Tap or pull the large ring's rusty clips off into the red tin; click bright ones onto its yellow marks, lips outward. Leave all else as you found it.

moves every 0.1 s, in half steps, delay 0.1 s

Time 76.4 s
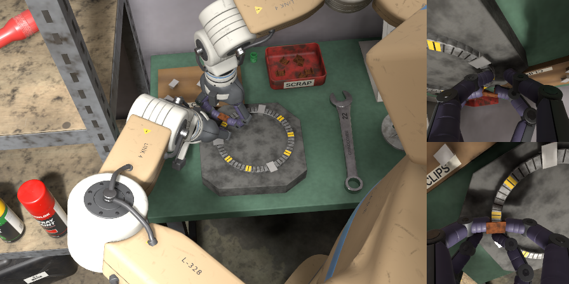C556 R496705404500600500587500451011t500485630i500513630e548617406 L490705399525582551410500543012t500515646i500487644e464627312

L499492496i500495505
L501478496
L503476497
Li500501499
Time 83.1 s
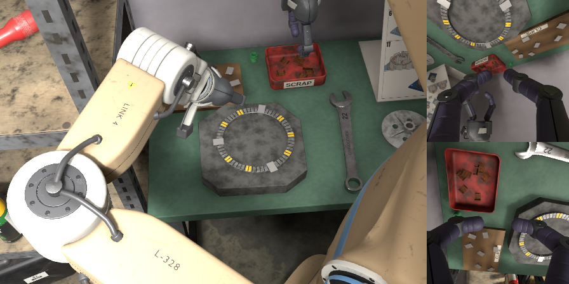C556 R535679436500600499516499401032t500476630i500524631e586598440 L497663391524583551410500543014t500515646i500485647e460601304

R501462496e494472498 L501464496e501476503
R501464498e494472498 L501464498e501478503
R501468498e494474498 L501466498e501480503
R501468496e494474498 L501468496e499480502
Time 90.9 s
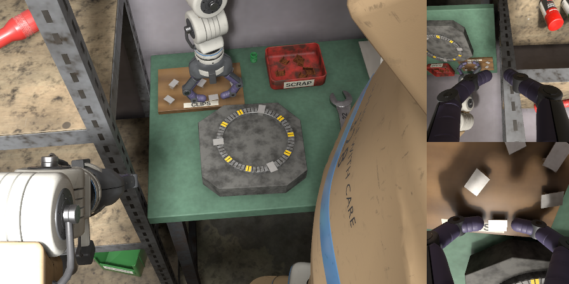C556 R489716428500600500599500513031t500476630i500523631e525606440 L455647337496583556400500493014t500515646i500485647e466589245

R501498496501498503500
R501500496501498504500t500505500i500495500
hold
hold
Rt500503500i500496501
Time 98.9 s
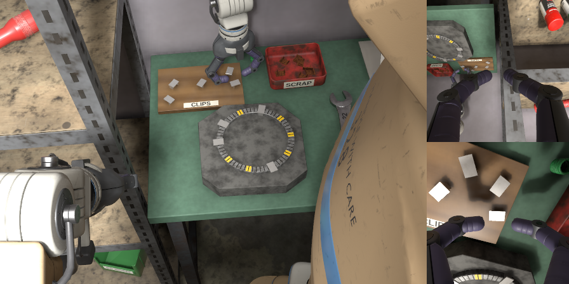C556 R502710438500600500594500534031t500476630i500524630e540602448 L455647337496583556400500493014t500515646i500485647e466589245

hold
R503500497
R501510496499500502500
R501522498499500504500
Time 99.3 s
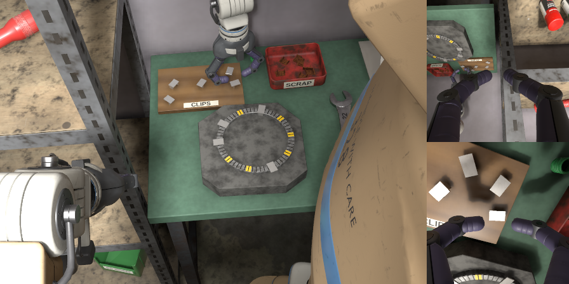C556 R502711438500600500594500534031t500476630i500524630e540602448 L455647337496583556400500493014t500515646i500485647e466589245

R501522498499500504500
R501518496
R501510496
R501504496t500504500i500495500
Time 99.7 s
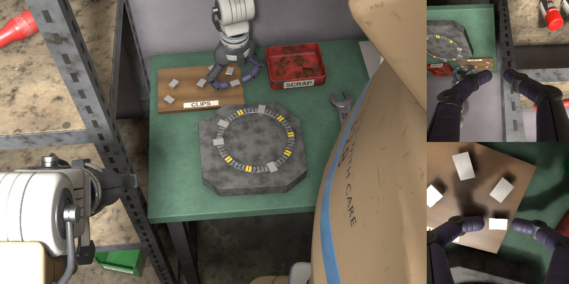C556 R502716438498600499594502534031t500476630i500524630e539605447 L455647337496583556400500493014t500515646i500485647e466589245

hold
hold
R503498499t500503500i500496501
Ri500496501
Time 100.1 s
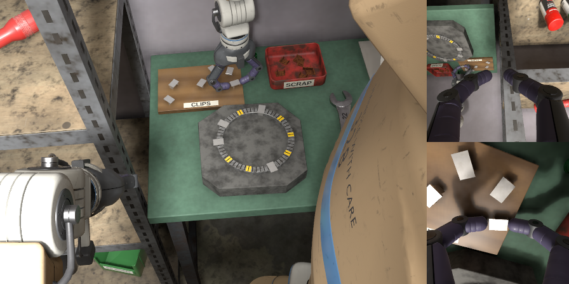C556 R502716438498600499594502534023t500480630i500519630e539605447 L455647337496583556400500493014t500515646i500485647e466589245

Rt500503500i500496501
Rt500499500i500499500
Rt500501498i500497498
R501496498t500502498i500495497
R501482498
R502462494t500504499i500495499
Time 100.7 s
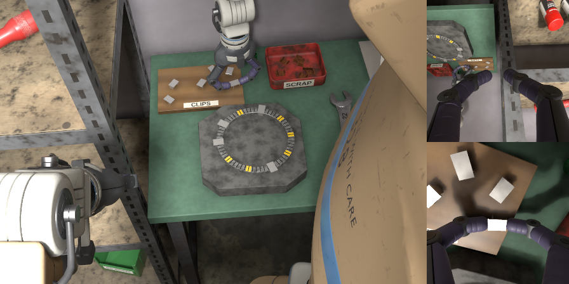C556 R502716438498600499594502534019t500481629i500517630e539605447 L455647337496583556400500493014t500515646i500485647e466589245

R505438481500494500500i500495499
R505424462500484500500
R506442432500468500500i500494498
R509470405503456499500
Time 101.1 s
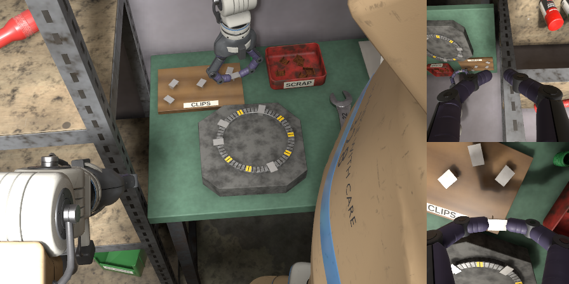C556 R502705434497600499592503539018t500482630i500517630e543600449 L455647337496583556400500493014t500515646i500485647e466589245

R509488393503450499500
R510494391501450498500e436506472
R512496390501450498500e423504461
R512498391501452498500e422510457
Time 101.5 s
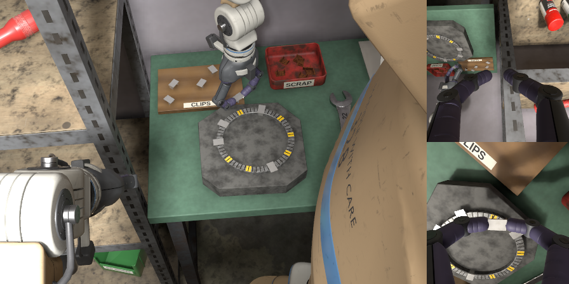C556 R504701410498600500569501572018t500482630i500516630e530600443 L455647337496583556400500493014t500515646i500485647e466589245

R512498390499450497500e419516443
R512498391499450497500
R510502397501454498500
R509510410500460500500
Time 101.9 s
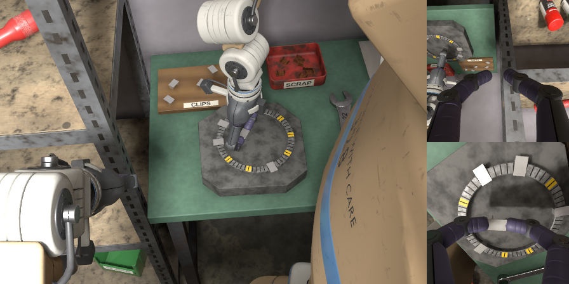C556 R506701389500600500541500591018t500482630i500516630e516602433 L455647337496583556400500493014t500515646i500485647e466589245

R508520443498474499500
R504526476500490500500
R504518495500498500500
hold
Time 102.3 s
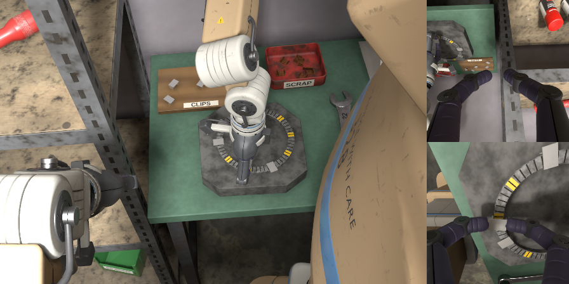C556 R507706376500600500522500598018t500482630i500516630e507608421 L455647337496583556400500493014t500515646i500485647e466589245

hold
R501496498
hold
hold
hold
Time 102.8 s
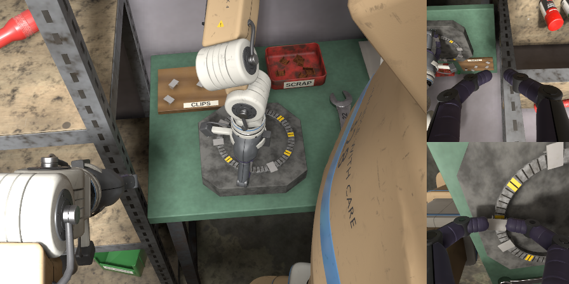C556 R507707376500600500522500598018t500482630i500516630e507609421 L455647337496583556400500493014t500515646i500485647e466589245

R501496498
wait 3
R503502503493496502500
R505506504486494503500
R506506502482496504500
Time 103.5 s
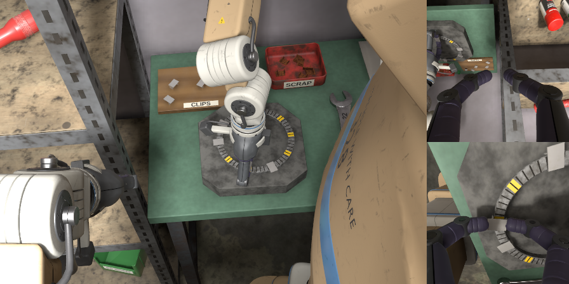C556 R507707377499600497520503598018t500482630i500516630e509609423 L455647337496583556400500493014t500515646i500485647e466589245

R504504501483498505500
R501502498
R500500494500500500500i500493497
R501500492511500498500
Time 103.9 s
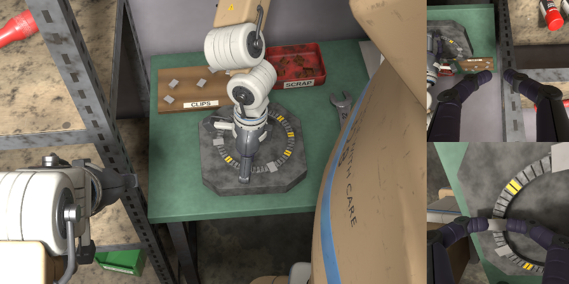C556 R508709377497599488519513597018t500482630i500516630e516610431 L455647337496583556400500493014t500515646i500485647e466589245

R502502494518500496500
R501504496521500495500
R501502498518500496500
R501500498511500500500
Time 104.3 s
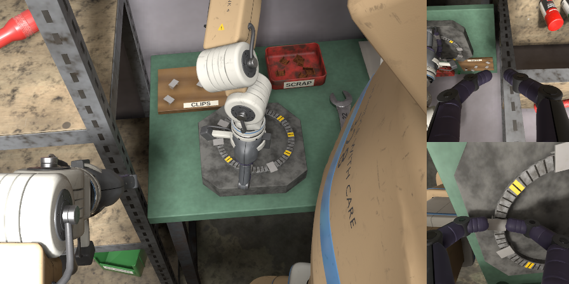C556 R508710376501600502519498598018t500482630i500516630e507611420 L455647337496583556400500493014t500515646i500485647e466589245

hold
hold
hold
Rt500502499i500497498
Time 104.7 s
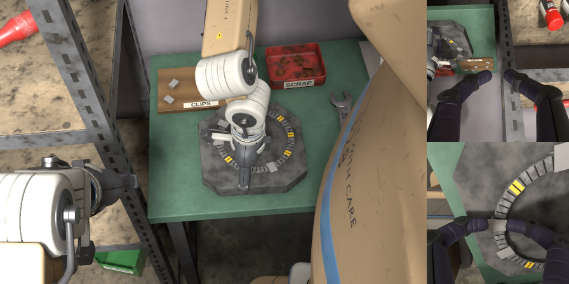C556 R508710376500600503519497598018t500482630i500516630e506611419 L455647337496583556400500493014t500515646i500485647e466589245

Rt500501500i500499500
R503496499t500498500i500502500
Rt500495500i500504500
Rt500493501i500507500
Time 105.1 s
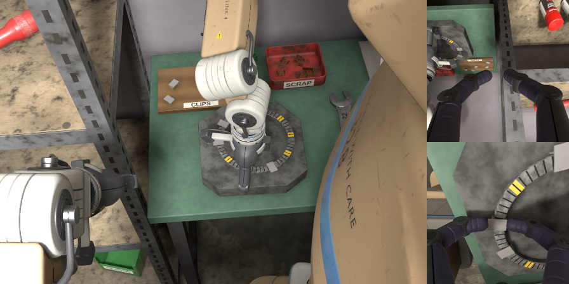C556 R508710376500600503519497598021t500480630i500518631e506611419 L455647337496583556400500493014t500515646i500485647e466589245

Rt500496500
Rt500499500i500503500
hold
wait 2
R501490498
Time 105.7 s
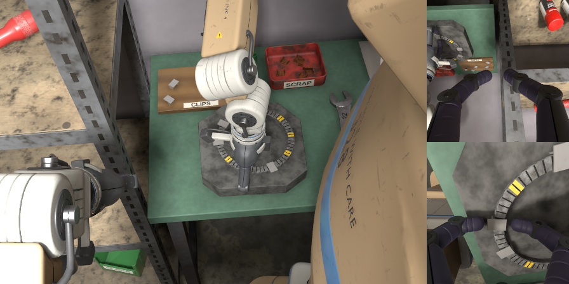C556 R508710377500600503519497598031t500476630i500523631e506611419 L455647337496583556400500493014t500515646i500485647e466589245

R503482499
R503480503
R505482510498502499500
R506488519496504501500
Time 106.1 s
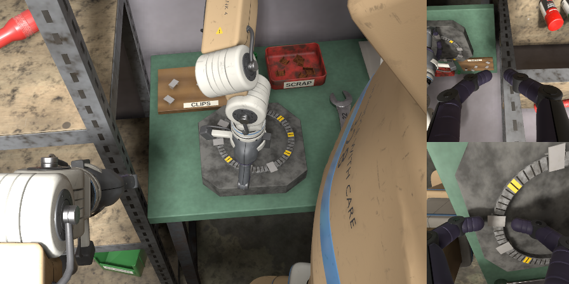C556 R508707377500600503519497598031t500476630i500523631e507609421 L455647337496583556400500493014t500515646i500485647e466589245

R508494526496506501500
R506502519497504501500
R503508510
R502510501
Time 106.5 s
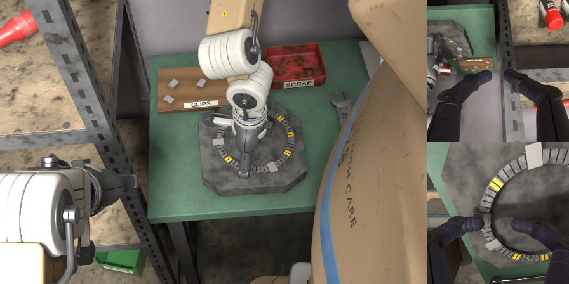C556 R508707381500600500522500598031t500476630i500523631e511608426 L455647337496583556400500493014t500515646i500485647e466589245

R503510499
R503510499
R504512501
R504510501t500498503
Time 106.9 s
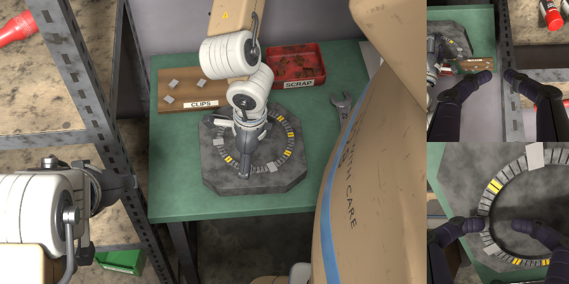C556 R508708381500600500522500598029t500477628i500523631e512609427 L455647337496583556400500493014t500515646i500485647e466589245

hold
Rt500497505
hold
Rt500496506
